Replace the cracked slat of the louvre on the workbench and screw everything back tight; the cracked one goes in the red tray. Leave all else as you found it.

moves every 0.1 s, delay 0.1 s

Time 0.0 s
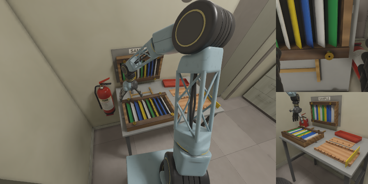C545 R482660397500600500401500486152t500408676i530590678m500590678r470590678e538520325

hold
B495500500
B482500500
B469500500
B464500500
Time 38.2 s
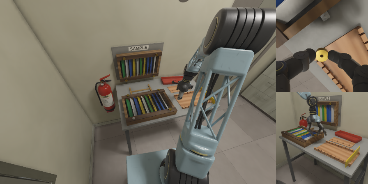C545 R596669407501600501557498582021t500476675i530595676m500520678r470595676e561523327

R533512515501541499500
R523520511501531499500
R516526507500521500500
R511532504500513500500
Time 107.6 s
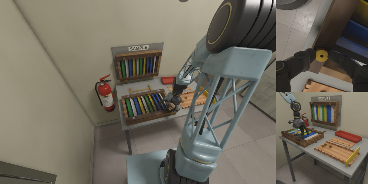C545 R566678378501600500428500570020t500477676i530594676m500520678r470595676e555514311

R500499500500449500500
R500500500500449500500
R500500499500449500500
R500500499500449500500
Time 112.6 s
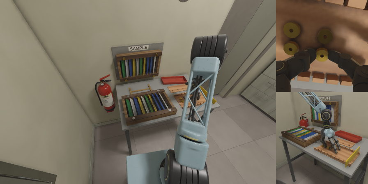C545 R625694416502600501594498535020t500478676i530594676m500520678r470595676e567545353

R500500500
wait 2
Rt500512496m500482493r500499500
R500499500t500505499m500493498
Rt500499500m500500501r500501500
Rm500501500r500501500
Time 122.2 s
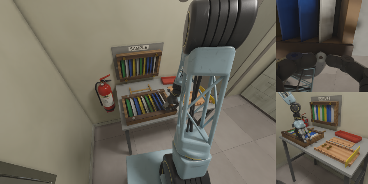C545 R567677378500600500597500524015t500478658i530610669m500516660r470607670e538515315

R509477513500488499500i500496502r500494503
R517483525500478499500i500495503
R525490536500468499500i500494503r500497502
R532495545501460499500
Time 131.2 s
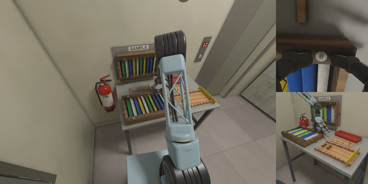C545 R551684440500600500597500525030t500472658i530625657m500525660r470624657e527542353

hold
R500501500t500502500m500499500
Rt500505500m500495500
R500502500
Rt500504500
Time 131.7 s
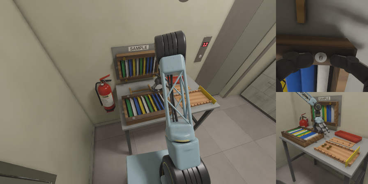C545 R551684440500600500597500525024t500475657i530625657m500522660r470624657e527542353

Rt500503500m500496500
Rm500496501
Rt500503501m500496501
Rt500503501m500496501
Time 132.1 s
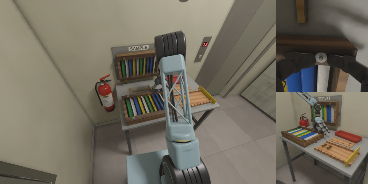C545 R551684440500600500597500525017t500477658i530625657m500518660r470624657e527542353

Rt500504500m500495500
Rt500504500m500495500
R500502500t500500499i500499501m500498499r500499501
Rt500502498i500495505m500495497r500495505
Ri500493506r500493506
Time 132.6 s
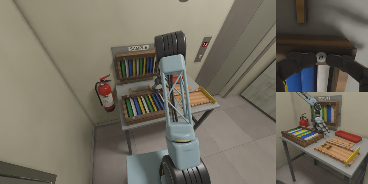C545 R551684440500600500597500525015t500478658i530623659m500516660r470623659e527542353

R500501500t500503499i500493506m500494498r500493506
R500499500i500492506r500492506
R500494500i500492506r500492506
R500488500i500492506r500492506
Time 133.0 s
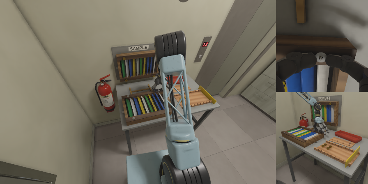C545 R551683440500600500597500525015t500478658i530615665m500516660r470614665e527542353

R500481500t500504498i500492505r500492505
R500476500i500493504r500494504
R504475502500495500500
R511477505500487500500i500495503r500496502
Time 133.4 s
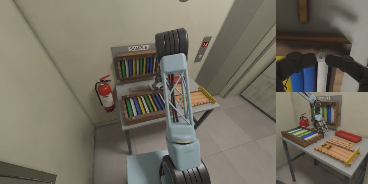C545 R552675440500600500596500527015t500478658i530606671m500516660r470607671e528538349

R521484509500476499500i500494503r500497501
R530490514500465499500
R536495516501458499500r500497501
R539498517501455499500
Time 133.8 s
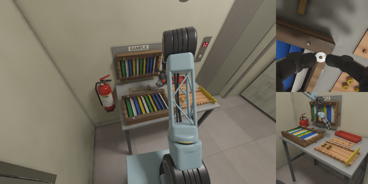C545 R562670445501600501576499565015t500478658i530600674m500516660r470603672e537538350

R539499517501455499500
R538500517502455499500
R538500517502456499500
R538500516502457500500
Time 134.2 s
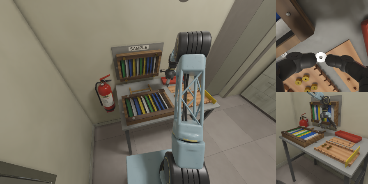C545 R580670452501600503516496599015t500478658i530600674m500516660r470601673e552542353

R537500516502457500500
R538500516502457500500
R538499516502457500500
R537500516502457501500
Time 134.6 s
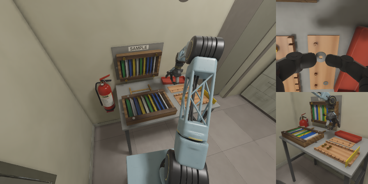C545 R593670458499600505464495593015t500478658i530600674m500516660r470601673e568548355

R537501517502457501500
R537500517502456501500
R537500517501456501500
R537502517501457501500
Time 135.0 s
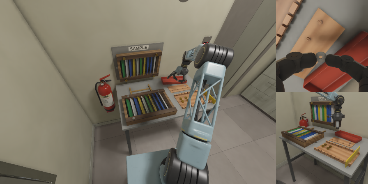C545 R608669465494600504417493556015t500478658i530600674m500516660r470601673e584558358

R537506517501458501500
R533511515501461501500
R526519512501469501500
R518526509501478501500
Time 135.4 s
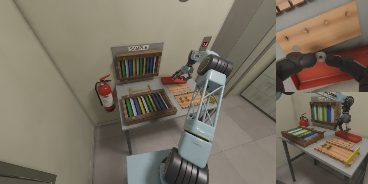C545 R621674470490600500401490506014t500478658i530600674m500516660r470601673e595575363

R511532506500486500500
R508536504500491500500
R505537503500494500500
R505535502501495500500
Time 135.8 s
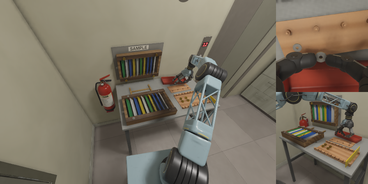C545 R625687472489599499401489491014t500478658i530600674m500516660r470601673e598587367

R504529502501495500500
R503524501
R501516501500498500500
R500511500
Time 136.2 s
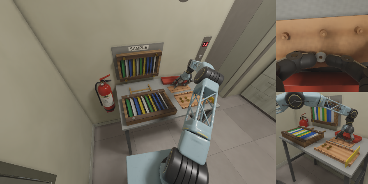C545 R626698473489599498402489486014t500478658i530600674m500516660r470601673e599594369

R500504500
R501502500
R500502500
hold
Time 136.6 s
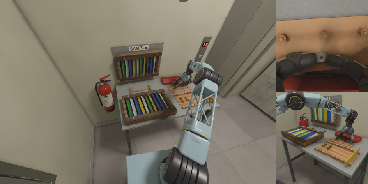C545 R626699473489599498402489485014t500479658i530600674m500516661r470601673e599594369

hold
R500501500t500502500m500496498
R500500499t500501500m500499500
Rt500499500m500501500
hold
Rt500498500m500502500
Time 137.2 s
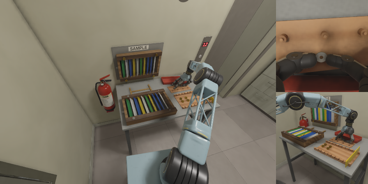C545 R626699473489599498402489485015t500479657i530600674m500517661r470601673e599594369

Rt500497500m500502500
R500498500t500494500m500505500
R500496500t500490501i500507496m500508499r500511493
R500492500i500520488r500515491
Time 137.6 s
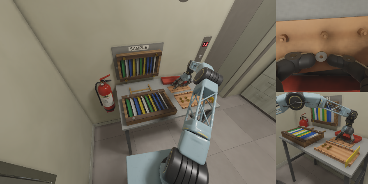C545 R626698473489599498402489485027t500472658i530603672m500523661r470605670e599594369

R500487500t500497500i500520487r500515490
R500481500t500501500i500516489r500511492
R500476500r500510493
R499473500r500507495
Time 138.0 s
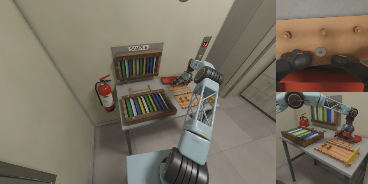C545 R626691473489599499402489485032t500471658i530621661m500526660r470619661e599590368

R499471500t500501500i500504496r500505496
R500470500
R500470500
R496472499r500501499
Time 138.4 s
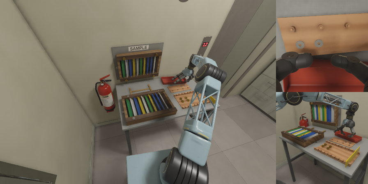C545 R626680473489599499402489485031t500472658i530624657m500526660r470624657e598585366

R490474497
R479479493500499499500
R468484489
R454490484500499499500
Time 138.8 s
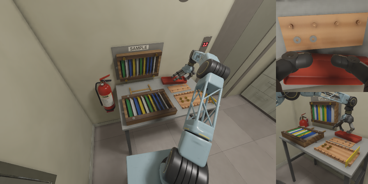C545 R617671470491600499402491485031t500472658i530625657m500526660r470624657e595575363

R444495480500499499500
R437498477
R434499477500499499500
R434499476500499499500
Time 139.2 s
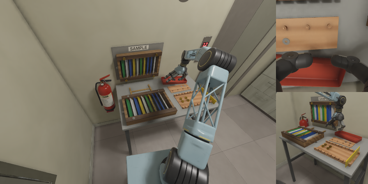C545 R595670462492600499402492484031t500472658i530625657m500526660r470624657e585557356

R433499477
R434499476499498499500
R434500477
R434500477500498499500
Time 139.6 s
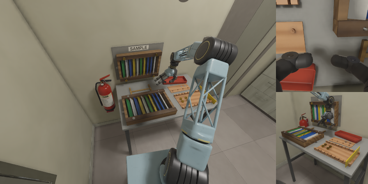C545 R568670453494600499402494482031t500472658i530625657m500526660r470624657e573546352

R434500477
R434499476500499499500
R434499477
R434499477500498499500
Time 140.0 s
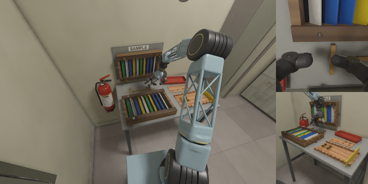C545 R542670444496600500402496480031t500472658i530625657m500526660r470624657e560539348

R435499476
R434500477
R434500477499499499500
R434500477
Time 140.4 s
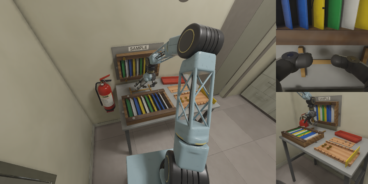C545 R512670434498600500402498478031t500472658i530625657m500526660r470624657e548535345

R434500476500498499500
R435500476
R437501478500498499500
R443506480500499499500
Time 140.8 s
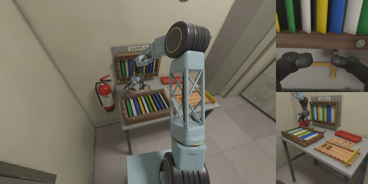C545 R489670426499600500403499477031t500472658i530625657m500526660r470624657e535533344

R452511483
R465514487
R476514491500499500500
R486512495
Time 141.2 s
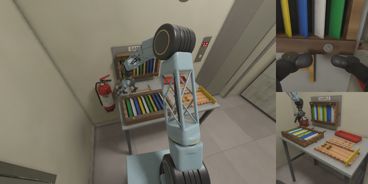C545 R473675420500600500403500476031t500472658i530625657m500526660r470624657e526535345

R493509498
R498505499
hold
hold
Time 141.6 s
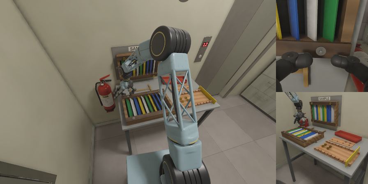C545 R472677420500600500403500475031t500472658i530625657m500526660r470624657e524536346

hold
hold
R500505501
R500510501
R501515501
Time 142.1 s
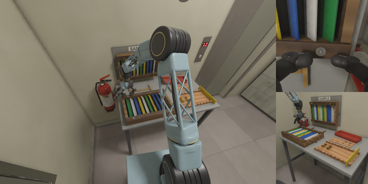C545 R472680420500600500403500475031t500472658i530625657m500526660r470624657e524537347

R501514501
R501511501
R500508500
hold
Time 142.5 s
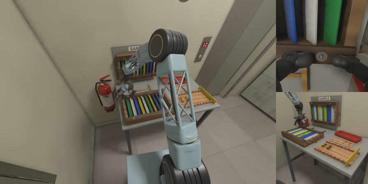C545 R472684421500600500403500476031t500472658i530625657m500526660r470624657e524539349

hold
hold
R500501500t500502500m500499500
Rt500505500m500495500
hold
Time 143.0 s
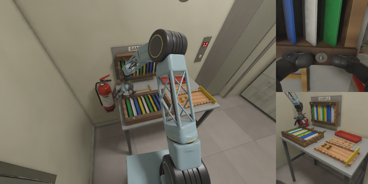C545 R472684420500600500403500475029t500473658i530625657m500525660r470624657e523539350

hold
Rt500503500m500496500
Rm500496500
Rt500503500m500496500
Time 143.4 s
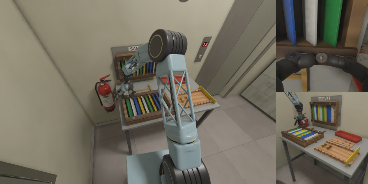C545 R472684420500600500403500476019t500477657i530625657m500519660r470624657e523539349

Rt500503500m500496500
Rt500504501m500496501
Rm500496501
Rt500500499i500499501m500498499r500499501
R500502500t500501498i500494505m500495497r500494505
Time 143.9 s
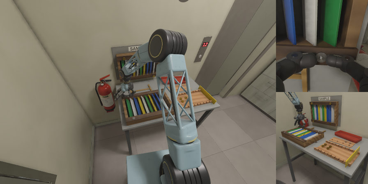C545 R472684421500600500403500475015t500479659i530625657m500517661r470624657e523539349

Ri500493506r500493506
R500501500t500504499i500492506m500494498r500492506
R500499500i500492506m500495498r500492506
R500495500i500492506r500492506
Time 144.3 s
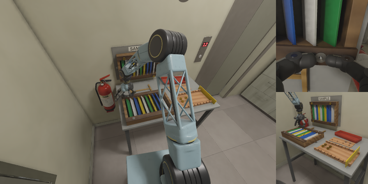C545 R472684420500600500403500475015t500478658i530617663m500516660r470617663e523539349

R500489500i500492505r500492505
R500482500i500492505r500492505
R500477500i500492505r500492505
R505476502i500494504r500493504
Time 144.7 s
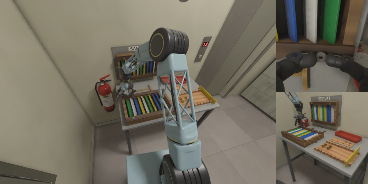C545 R472678420500600500403500475015t500479658i530607670m500516660r470607670e525537347

R512477504500501500500i500494504r500494504
R524482508
R535487513499501501500
R548493518499501501500
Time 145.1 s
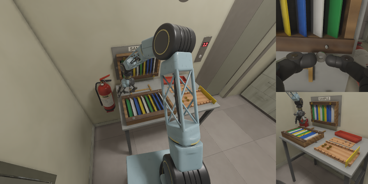C545 R478671423500600501403500476015t500479658i530601673m500516660r470601673e530533344

R558498521499502502500
R562500522
R564500523500502501500
R564500523500502501500
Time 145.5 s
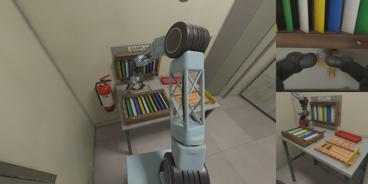C545 R501670430498600499402498478015t500479658i530601674m500516660r470601674e543534345

R564500523500502501500
R564500522500502501500
R563500522500502501500
R563500522
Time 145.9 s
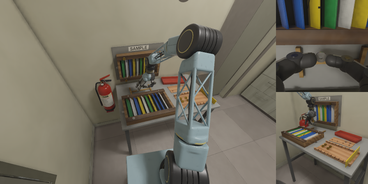C545 R526670439496600499402496481015t500479658i530601674m500516660r470601674e555537347

R564500523500502501500
R564500523
R564500523500502501500
R563500523500502501500
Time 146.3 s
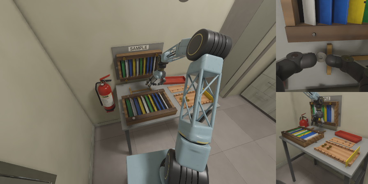C545 R552670448494600499402494483015t500479658i530601674m500516660r470601674e568543350

R563500523
R564501523501502501500
R564500522
R564500522500502501500
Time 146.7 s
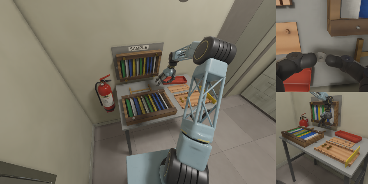C545 R578670457492600499401492486015t500479658i530601674m500516660r470601674e580552354

R562500522500502501500
R558504521
R551509518500501500500
R538516514500501500500
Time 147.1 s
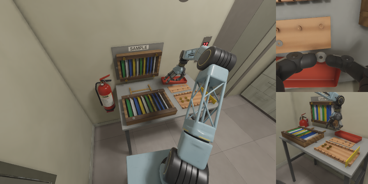C545 R602670465490600499401490488014t500479658i530601674m500516660r470601674e589565360

R526523510
R517529506501501500500
R509532503
R506535502
